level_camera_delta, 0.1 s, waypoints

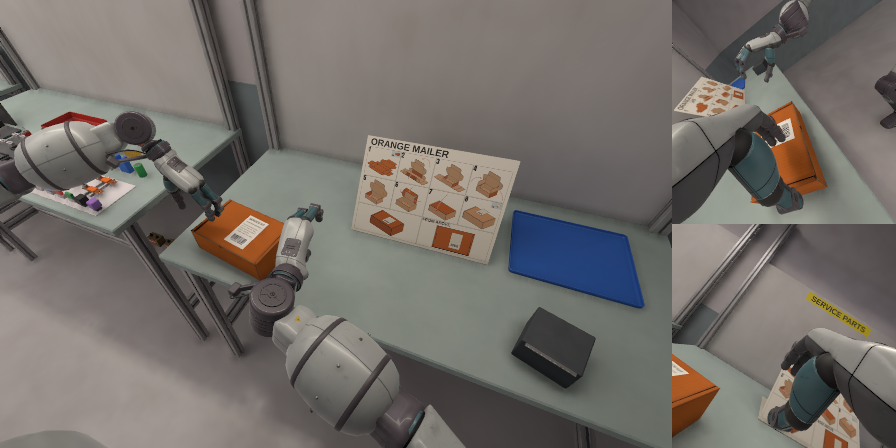R -88 590 554, 21 67 71, 20 -74 64, 70, tips 21 13 153, 30 103 154, 6 103 154. L -423 619 695, -2 100 3, -92 -3 38, 92, tips 21 -3 154, 30 -113 154, 6 -117 155. Base. Camera 772, -2 71 71, 100 3 0

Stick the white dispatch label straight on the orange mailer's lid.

R499501501501501499501t500500500i500500500m500499500 L410445538495469483499t500499500i500500500m499503500 B500500500
